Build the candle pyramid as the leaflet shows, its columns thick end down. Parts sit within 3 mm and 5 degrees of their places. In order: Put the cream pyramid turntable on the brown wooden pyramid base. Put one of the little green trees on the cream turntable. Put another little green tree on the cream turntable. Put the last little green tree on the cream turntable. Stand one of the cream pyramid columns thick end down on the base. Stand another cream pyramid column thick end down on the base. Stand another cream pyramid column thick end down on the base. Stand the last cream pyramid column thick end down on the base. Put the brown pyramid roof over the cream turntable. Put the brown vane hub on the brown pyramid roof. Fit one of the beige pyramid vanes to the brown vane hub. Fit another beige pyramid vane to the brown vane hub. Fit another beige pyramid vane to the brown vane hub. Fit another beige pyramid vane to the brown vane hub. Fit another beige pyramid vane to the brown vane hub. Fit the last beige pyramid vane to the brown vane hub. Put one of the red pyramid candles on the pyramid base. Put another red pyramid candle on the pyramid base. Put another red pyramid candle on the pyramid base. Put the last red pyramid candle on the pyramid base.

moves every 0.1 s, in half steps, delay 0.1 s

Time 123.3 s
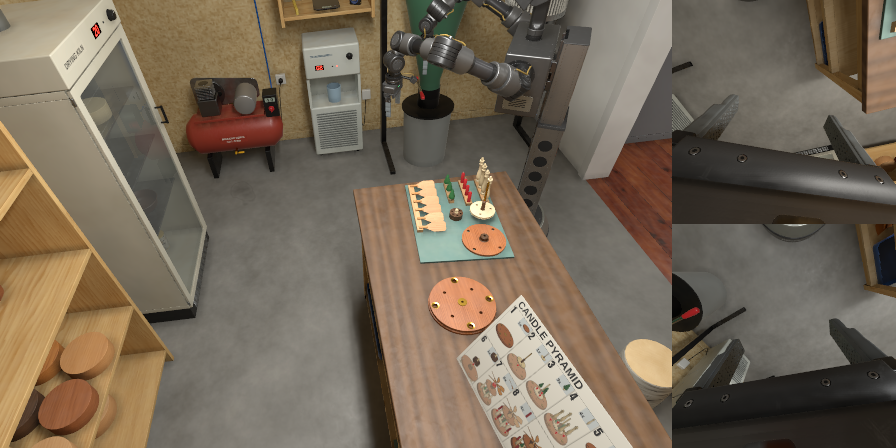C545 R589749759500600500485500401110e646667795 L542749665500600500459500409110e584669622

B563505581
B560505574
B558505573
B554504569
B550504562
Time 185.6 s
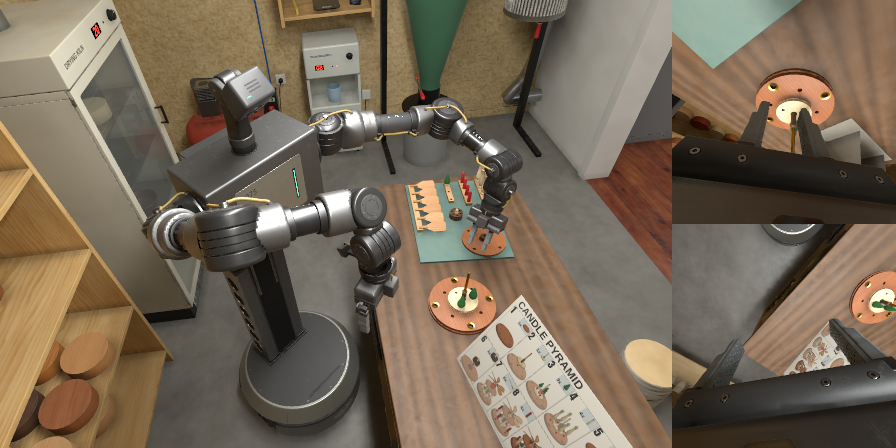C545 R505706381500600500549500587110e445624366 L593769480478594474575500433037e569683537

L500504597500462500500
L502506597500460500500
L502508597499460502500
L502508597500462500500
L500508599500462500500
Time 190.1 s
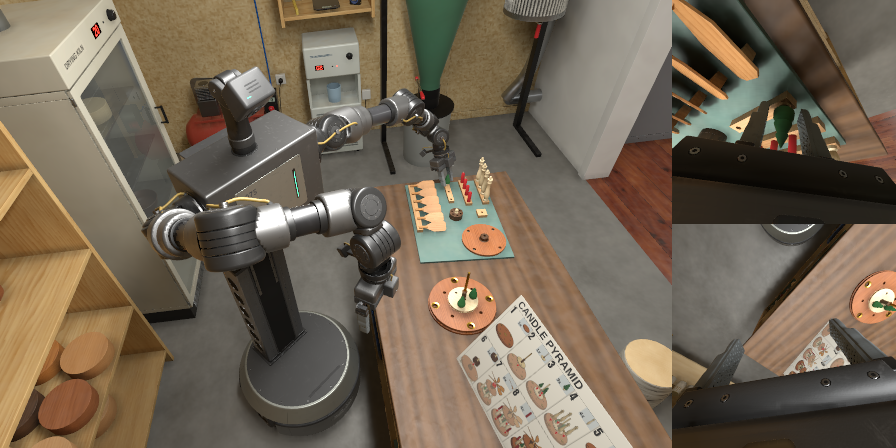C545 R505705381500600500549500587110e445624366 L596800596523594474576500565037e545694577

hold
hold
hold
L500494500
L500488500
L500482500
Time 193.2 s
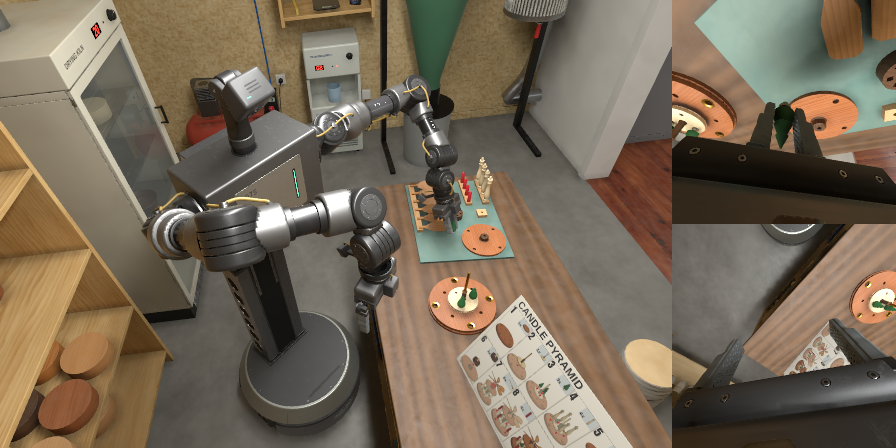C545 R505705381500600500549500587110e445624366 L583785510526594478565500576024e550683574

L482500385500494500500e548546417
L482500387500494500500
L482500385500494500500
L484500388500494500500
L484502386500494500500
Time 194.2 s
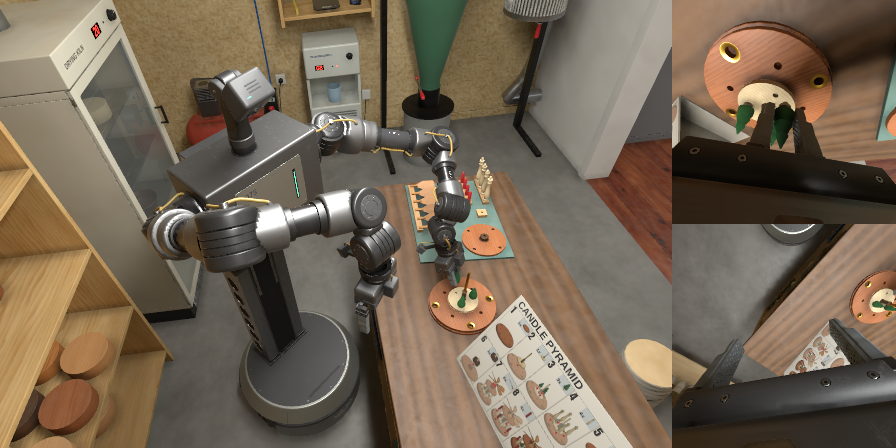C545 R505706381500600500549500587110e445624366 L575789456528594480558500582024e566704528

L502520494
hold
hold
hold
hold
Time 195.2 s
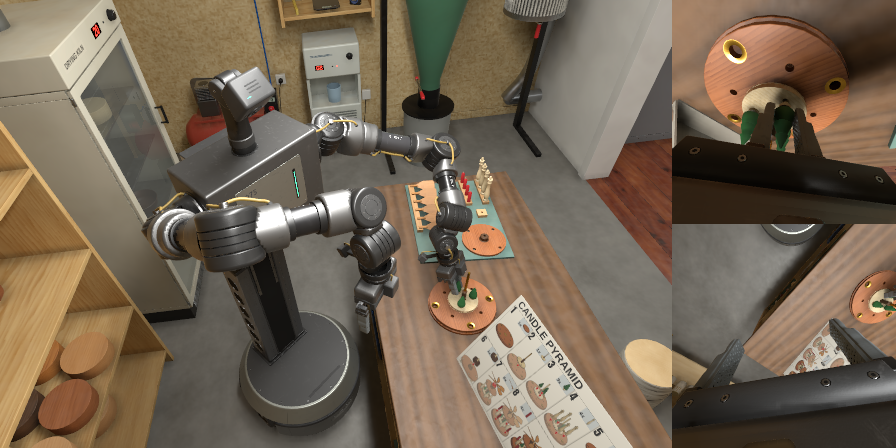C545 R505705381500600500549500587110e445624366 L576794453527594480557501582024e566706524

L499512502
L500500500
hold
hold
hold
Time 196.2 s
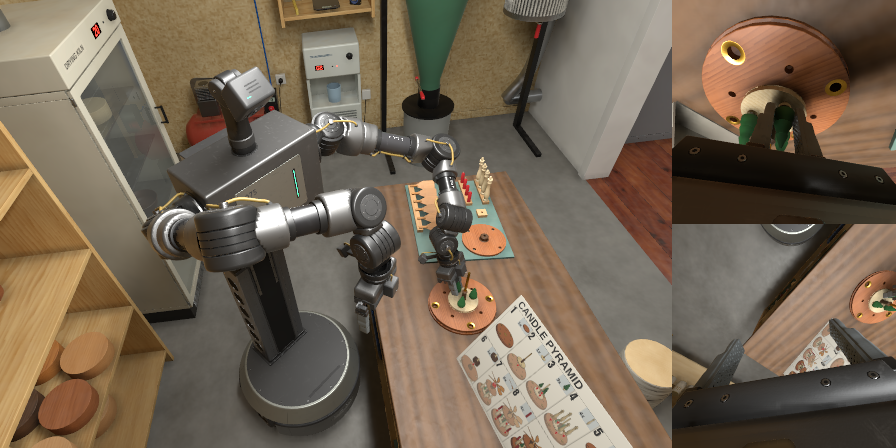C545 R505705381500600500549500587110e445624366 L576794453527594481557500582024e566707524

hold
hold
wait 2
L500502500
L500506500
L500510500
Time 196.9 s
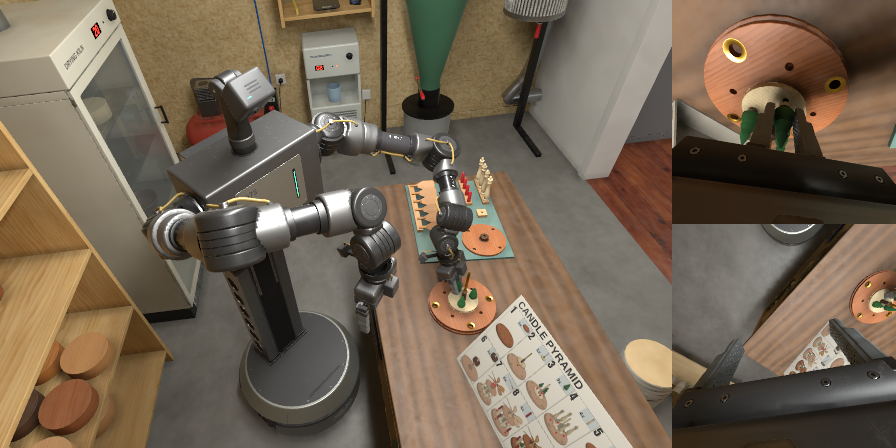C545 R505705381500600500549500587110e445624366 L576793453527594481557500582024e566706524

hold
L499504502
hold
hold
L499500497
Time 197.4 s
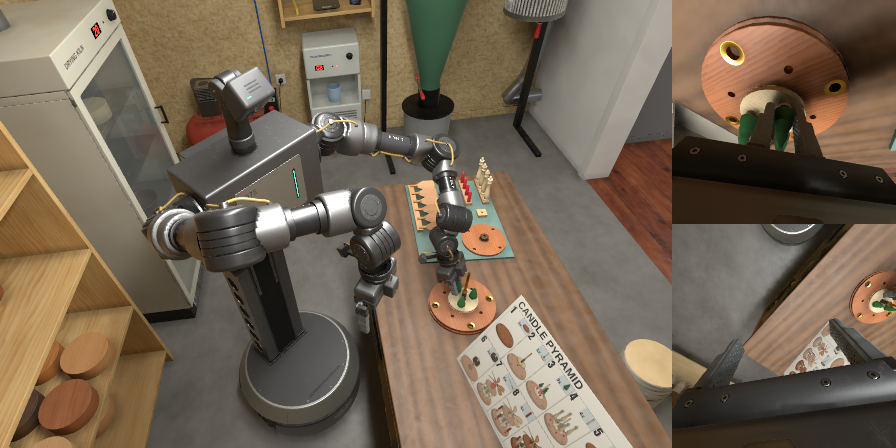C545 R505705381500600500549500587110e445624366 L576795453527594481557500582024e566707524

hold
hold
L500502500
L500506500
L500508500
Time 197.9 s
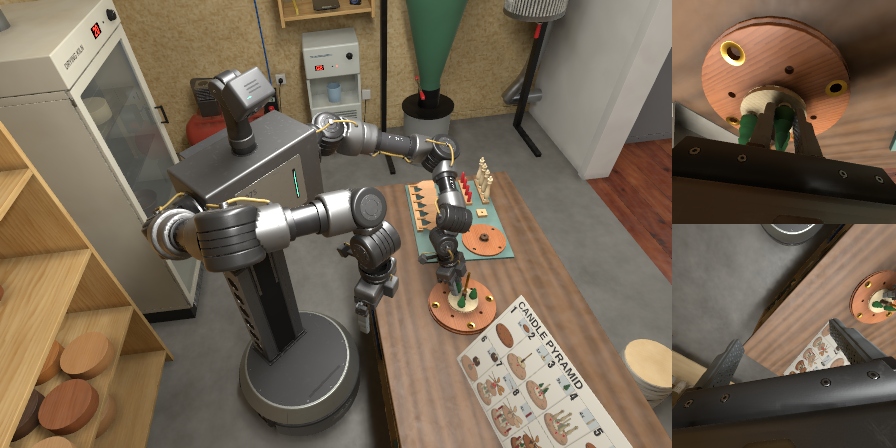C545 R504705381500600500549500587110e445624366 L576795453527594481557500582024e566707524

L500506500
L500502500500500500510
L500500500500500500509
hold
L500500500
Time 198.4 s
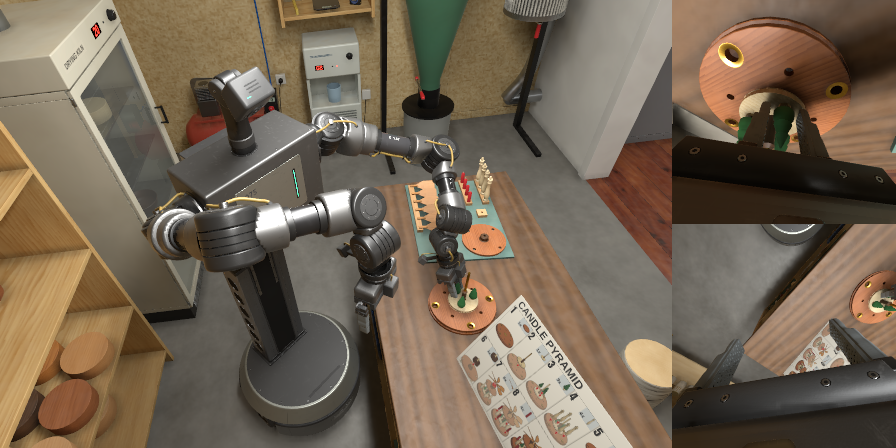C545 R504705381500600500549500587110e445624366 L576796453527594481557500582034e566708524

hold
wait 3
L497486501
L494468504
L491444510
L488428517
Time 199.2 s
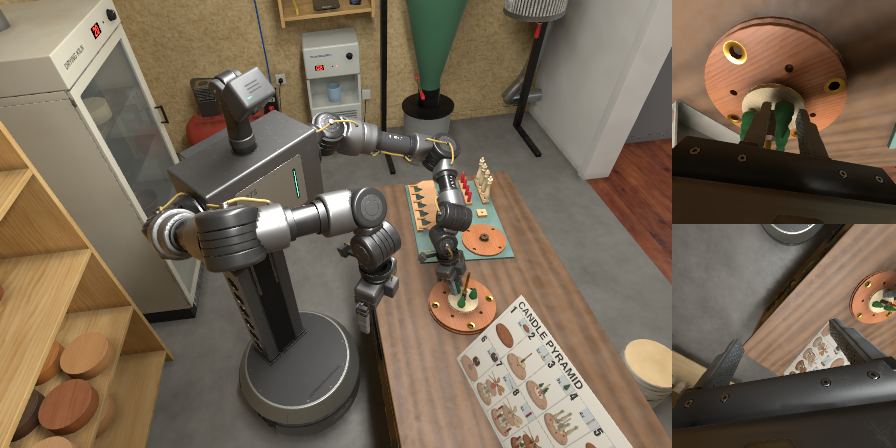C545 R505706381500600500549500587110e445624366 L575792453527594480557501582033e566706525

L491410529500502500500
L499404544e510438541
L510406562500504500500
L522418576502506501500
L532436590502506501500
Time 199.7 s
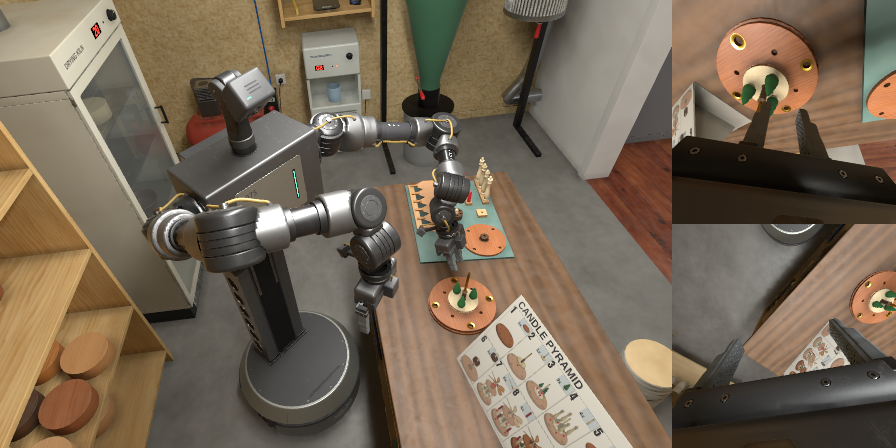C545 R505706381500600500549500587110e445624366 L575770464527594479559501581033e568694534

L540448597500506500500
L545462601500506500500
L549472602500508500500
L551484603500508500500
L554490601500508500500
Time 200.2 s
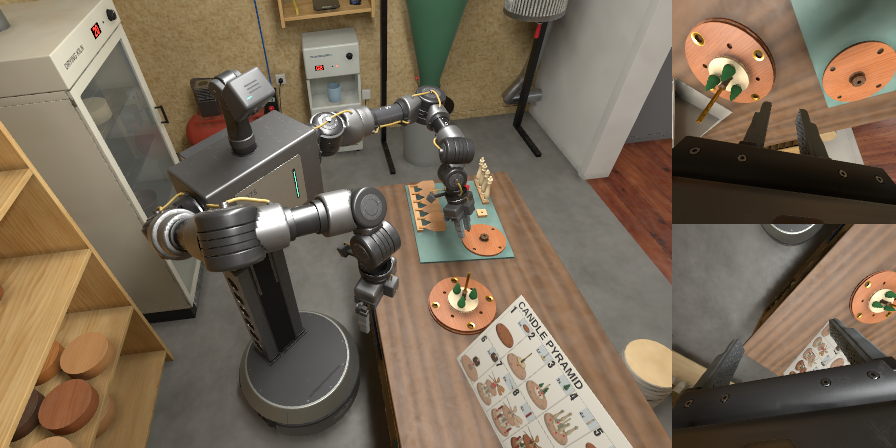C545 R505705381500600500549500587110e445624366 L586760488526594478564500577033e560683559

L556496602500506500500
L557498602500506500500
L557500602500506500500
L557502602501508498500
L557502602501506498500
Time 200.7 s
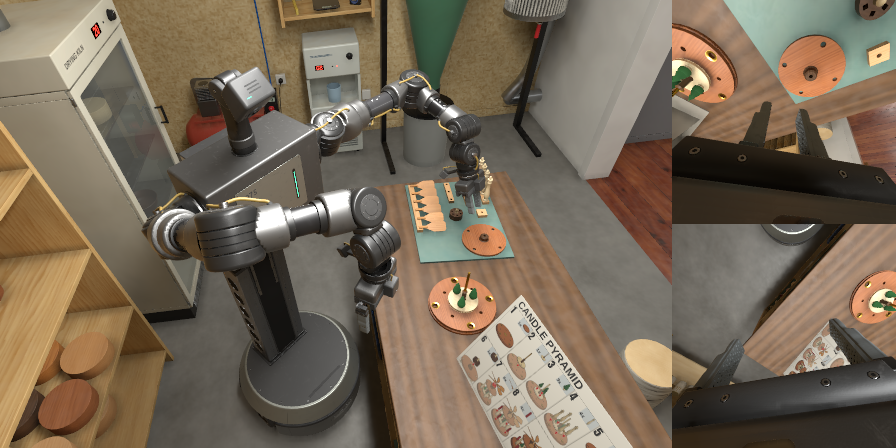C545 R505705381500600500549500587110e445624366 L600759513524594477568501573033e549677576

L556504602500506500500
L556502602500506500500
L556502602501506498500
L558502601501506498500
L556504602500506500500
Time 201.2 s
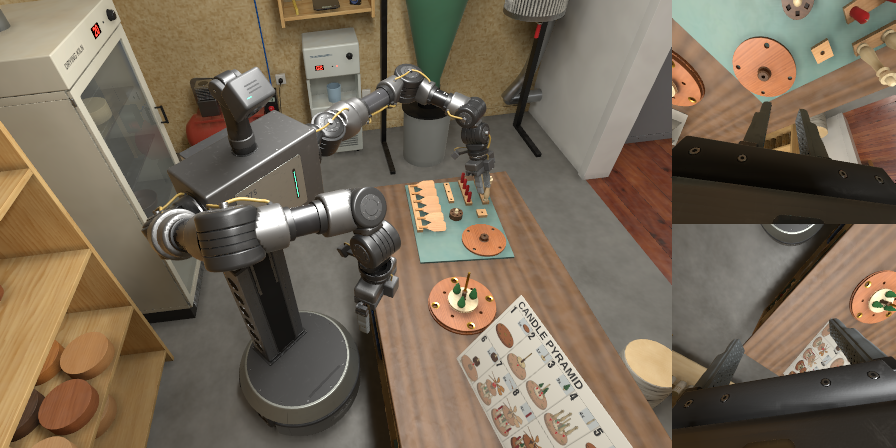C545 R505705381500600500549500587110e445624366 L614759539523594475573500569033e545674581

L556506600500506500500
L557508598501504498500
L550518587501504498500
L540528572e551538432
L527532546e544530436
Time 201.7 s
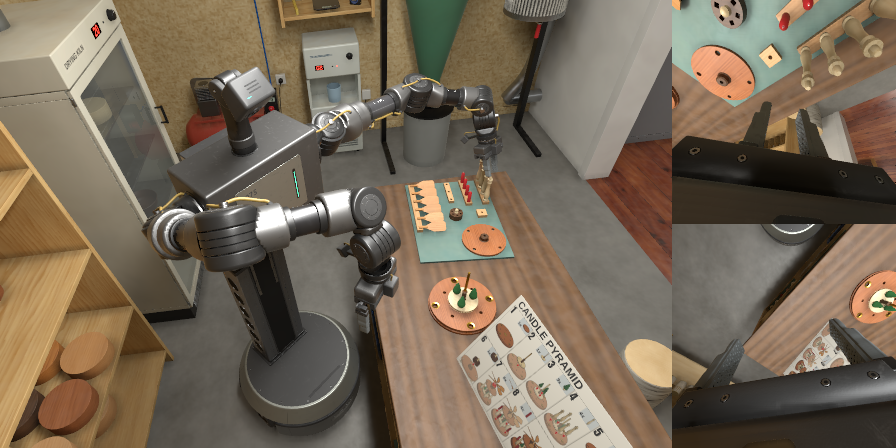C545 R505705381500600500549500587110e445624366 L627762563522594473576501565033e551679573

L518528523e527520456
L506522508
hold
hold
hold
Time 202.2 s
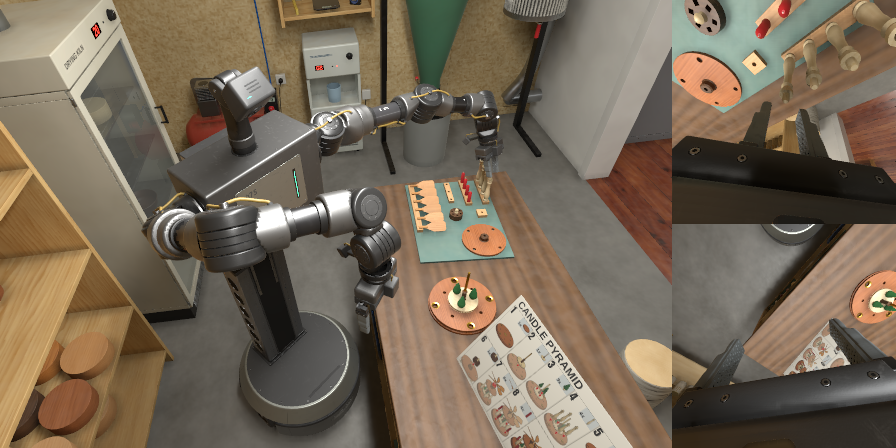C545 R505705381500600500549500587110e445624366 L630768567522594474576500565033e557684564

hold
hold
hold
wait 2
L501510498
L501522498
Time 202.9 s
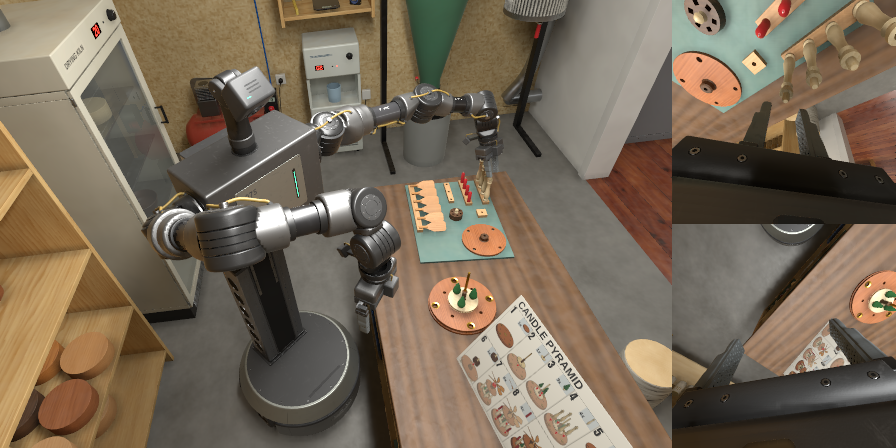C545 R505705381500600500549500587110e445624366 L630768567522594474576500565033e557684564

L499534497
L497536501
L499534502
L500530500
L501524498
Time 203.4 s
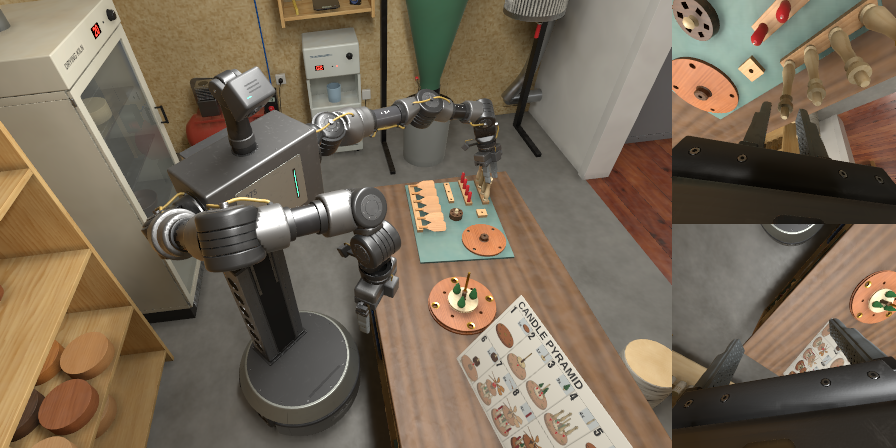C545 R505705381500600500549500587110e445624366 L630775567522594474576500565033e558689562

L500516500
L500508500
hold
L500500500
L498500499500500500467
hold
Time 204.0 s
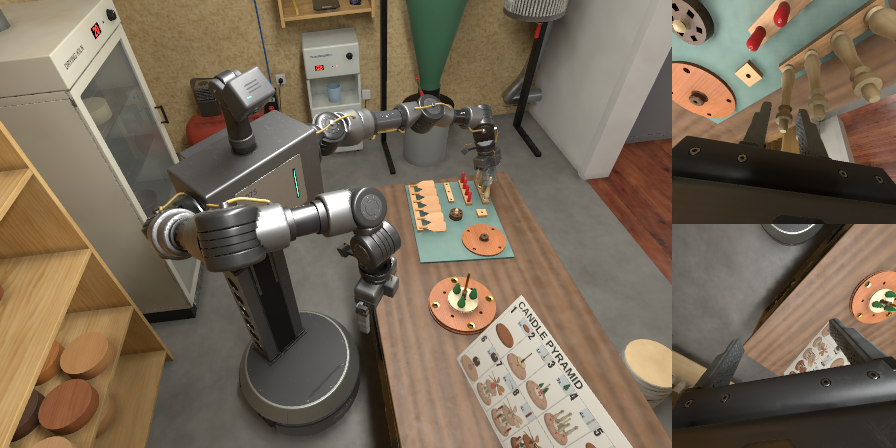C545 R505705381500600500549500587110e445624366 L631779567522594474576500565033e559692560

hold
hold
hold
hold
L500498500
L500490500
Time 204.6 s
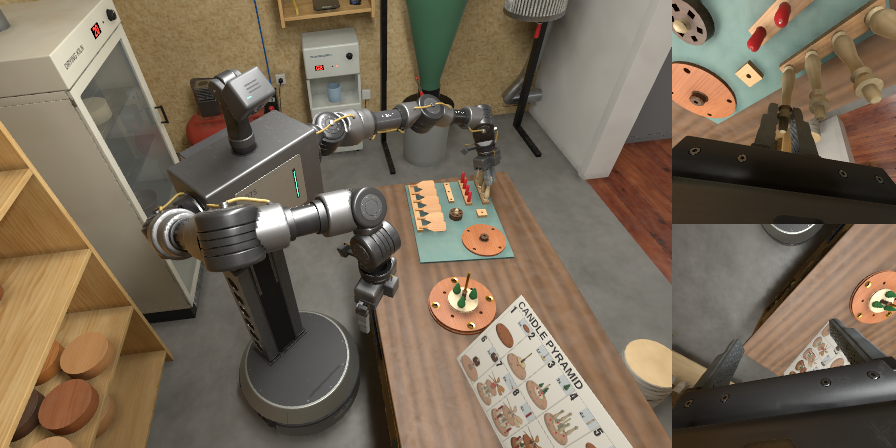C545 R505705381500600500549500587110e445624366 L630779567522594474576500565017e559692560

L500484500
L500480500
L498480499
hold
hold
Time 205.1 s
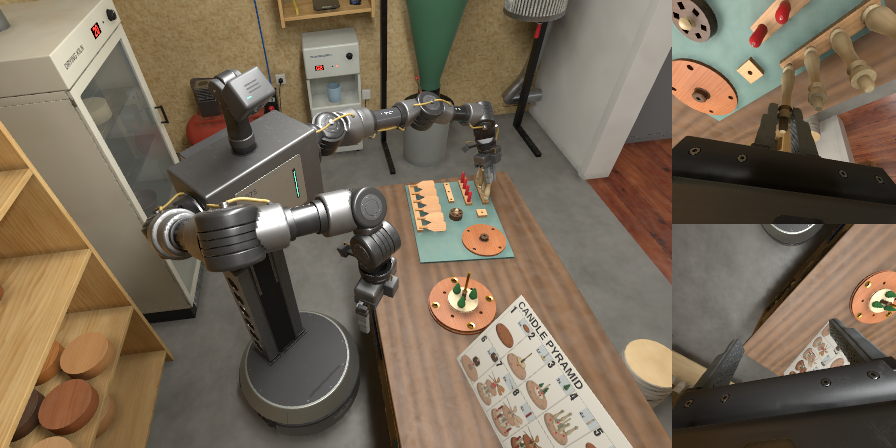C545 R505705381500600500549500587110e445624366 L630776567522594474576500565017e558689561

hold
hold
L497482489
L493466475
L483456442
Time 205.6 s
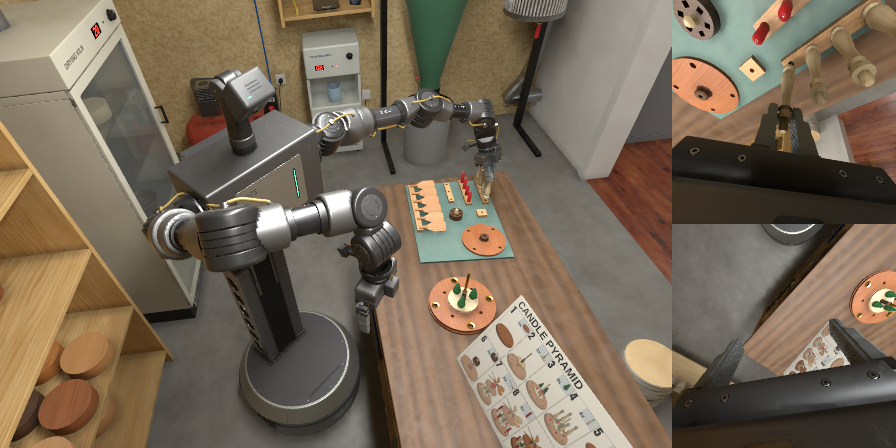C545 R505706381500600500549500587110e445624366 L630773566522594474576500565017e558688563

L474462412500500500500
L468470391
L466480384
L467488380497498501500
L467490380
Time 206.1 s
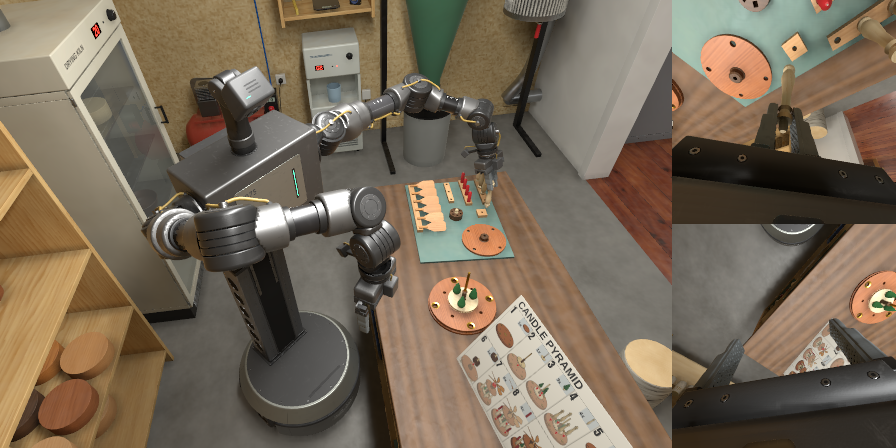C545 R504705381500600500549500587110e445624366 L623766543523594475575500566017e551680574

L468490385
L468488385500498500500
L468488385
L468488385500498500500
L468490385
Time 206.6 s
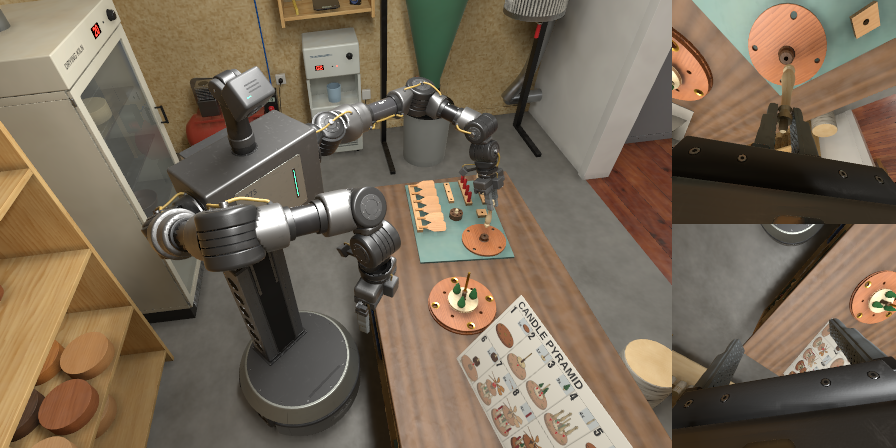C545 R504705381500600500549500587110e445624366 L615763514523594475574500567017e554681570

L468490385499498502500
L468490385
L466490384e533518435
L468490385500498500500e533514429
L468488383e534510419
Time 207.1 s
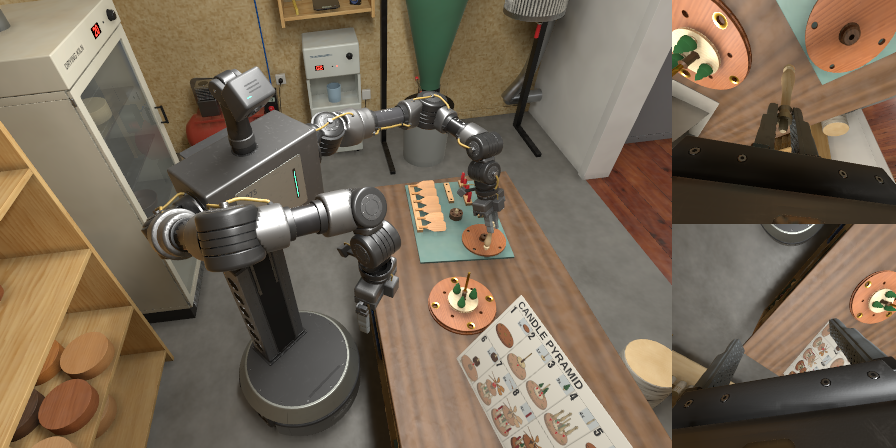C545 R505706381500600500549500587110e445624366 L607761485523594475573501568017e561687557

L467490387500498500500e531518411
L468490385e527516408
L467498387500498500500e525508403
L468504385500498500500e522498398
L468518389e516498398
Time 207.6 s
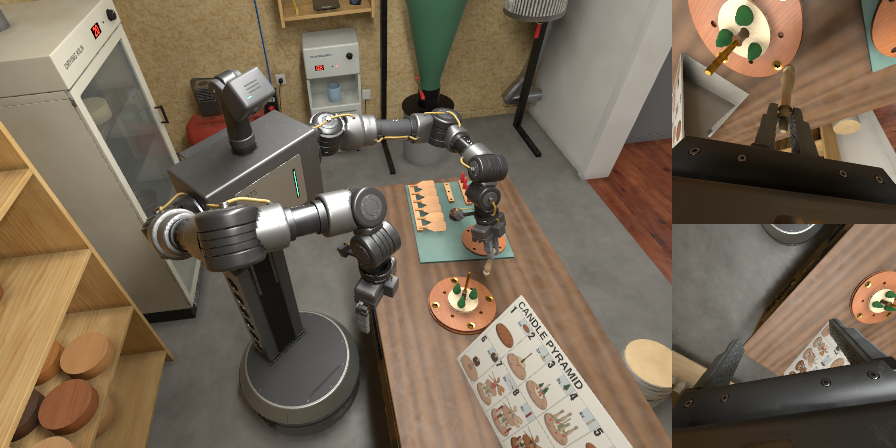C545 R505706381500600500549500587110e445624366 L599759456523594475572501570017e569690534

L469534393500498500500
L476554419
L482566444
L491562474
L499546491
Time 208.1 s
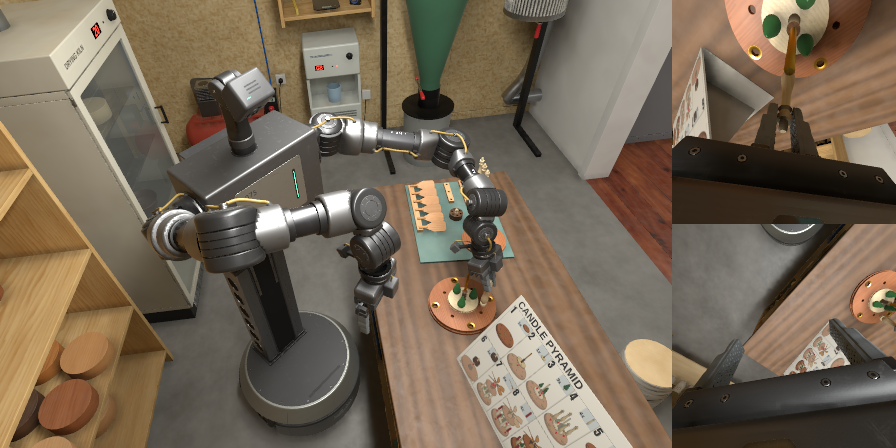C545 R504706381500600500549500587110e445624366 L593771435524594476571500571017e570694513

L500524500
hold
hold
hold
L499500502
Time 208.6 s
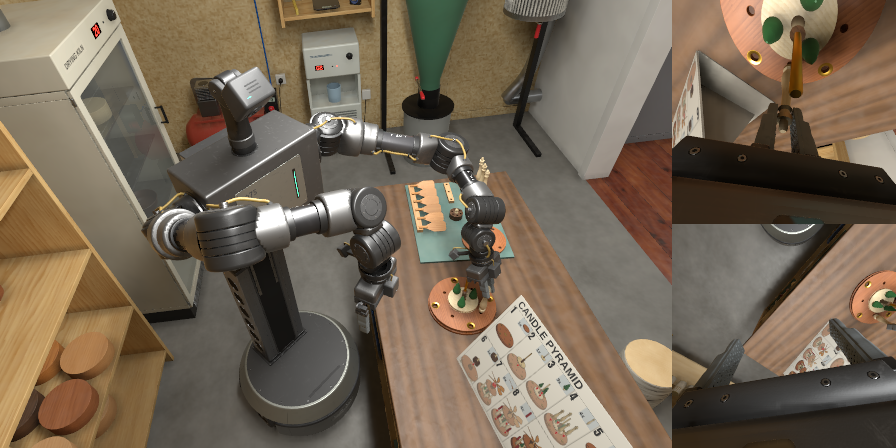C545 R504705381500600500549500587110e445624366 L593775435524594475571501571017e569698511

hold
L500502500
L500504500
L498508499
L500510500
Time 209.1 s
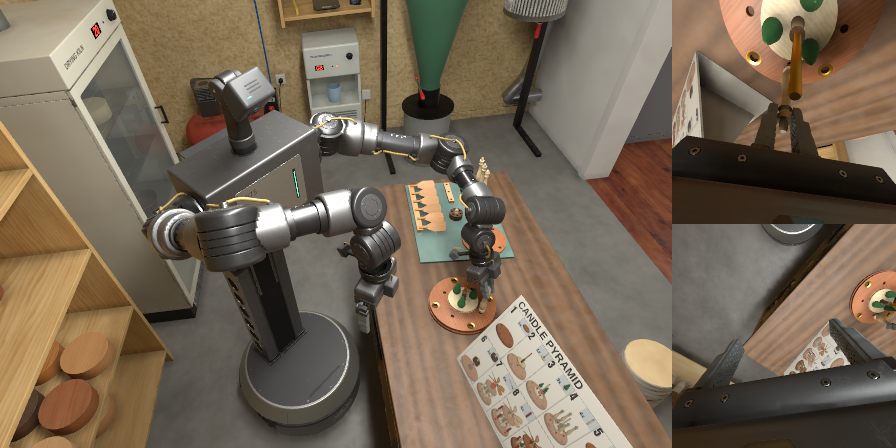C545 R505705381500600500549500587110e445624366 L593776435524594475571501571017e569698511

L500512500
L500512500
L500512500
L500510500
hold
